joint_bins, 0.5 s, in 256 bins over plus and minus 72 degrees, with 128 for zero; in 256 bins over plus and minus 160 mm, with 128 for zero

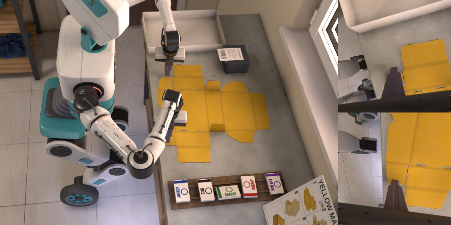R joints 97 55 -95 126 92 -95 -17, 362 -238 33, 0 -11 -99, 100 -6 0, 0. L joints 97 32 -95 115 -86 93 -10, 381 123 33, 1 11 -99, 100 -5 0, 0. Torso joints 211. Base. Camera 203 -1147 1613, 9 55 -83, 100 -5 7

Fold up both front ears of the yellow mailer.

127 139 129 126 126 128 112 0 128 132 128 130 129 127 129 0 128 128 128 128
